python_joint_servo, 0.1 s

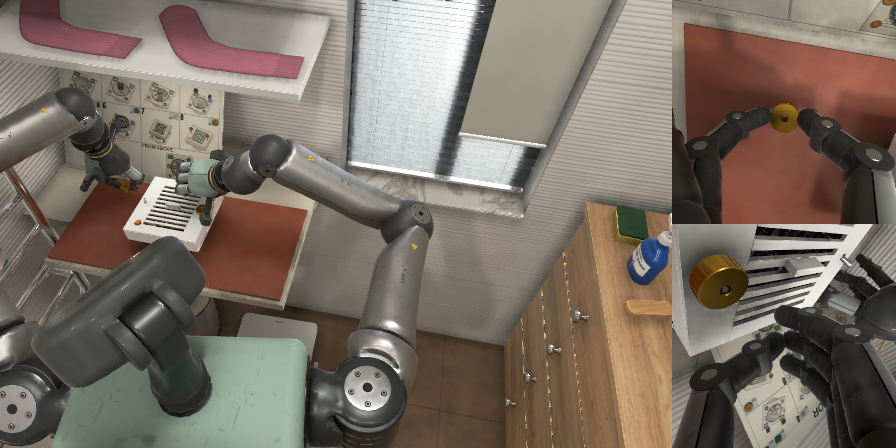R joints 87 19 -62 106 -70 -22 69, 573 134 144, 47 64 -61, -31 77 56, 0, tips 0 -8 144, 23 2 146, 0 6 147, -23 2 146. L joints 130 40 -128 89 -70 19 -140, 635 317 66, 24 1 -97, -9 -100 -3, 20, tips 0 20 145, 23 -91 139, 0 -18 147, -23 -91 139. Torso joints 565. Base. Camera -184 -181 944, 63 -1 -77, 2 -100 2
right.servo_j([1.517, 0.323, -1.089, 1.843, -1.223, -0.383, 1.205])
right.gripper.move(0.000)
right.move_thumb(0.000, -0.008, 0.144)
right.move_index(0.023, 0.002, 0.146)
right.move_middle(0.000, 0.006, 0.147)
right.move_ring(-0.023, 0.002, 0.146)
left.servo_j([2.263, 0.701, -2.229, 1.552, -1.229, 0.338, -2.441])
left.gripper.move(0.020)
left.move_thumb(0.000, 0.020, 0.145)
left.move_index(0.023, -0.091, 0.139)
left.move_middle(0.000, -0.018, 0.147)
left.move_ring(-0.023, -0.091, 0.139)
torso.move(0.565)
base.move(0.000, 0.000, 0.000)

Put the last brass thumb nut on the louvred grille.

right.servo_j([1.517, 0.323, -1.089, 1.842, -1.222, -0.382, 1.204])
right.move_thumb(0.000, -0.006, 0.143)
right.move_middle(0.000, 0.003, 0.145)
left.servo_j([2.341, 0.701, -2.192, 1.661, -1.339, 0.348, -2.150])
left.gripper.move(0.005)
left.move_thumb(0.000, 0.014, 0.143)
left.move_index(0.023, -0.091, 0.138)
left.move_middle(0.000, -0.009, 0.143)
left.move_ring(-0.023, -0.090, 0.139)
